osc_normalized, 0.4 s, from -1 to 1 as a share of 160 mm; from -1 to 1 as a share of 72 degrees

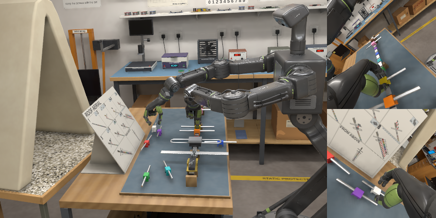R 704 -49 59, -1 0 -100, 100 3 -1, 32, tips 14 23 125, 23 70 125, 6 70 125, -10 40 66, -22 39 59. L 474 37 77, -1 -1 -100, -6 100 -1, 14, tips 15 -32 124, 24 -61 126, 6 -62 124, -10 -42 56, -22 -42 51. Base. Camera 379 1609 683, 15 -94 -31, -99 -14 -5

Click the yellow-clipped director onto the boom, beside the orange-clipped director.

[0.001, -0.003, 0.004, 0.000, 0.000, 0.000, 0.32, 0.000, 0.000, 0.000, 0.000, 0.000, 0.000, 0.000, 0.000, 0.000, 0.000, 0.000, 0.000, 0.000, 0.000, 0.000, 0.005, 0.000, -0.056, 0.000, 0.000, 0.000, 0.99, 0.000, 0.000, 0.000, -0.001, -0.008, 0.007, 0.000, 0.000, 0.000, 0.000, 0.000, 0.000, 0.000, 0.000, 0.000, 0.000, 0.000, 0.000]
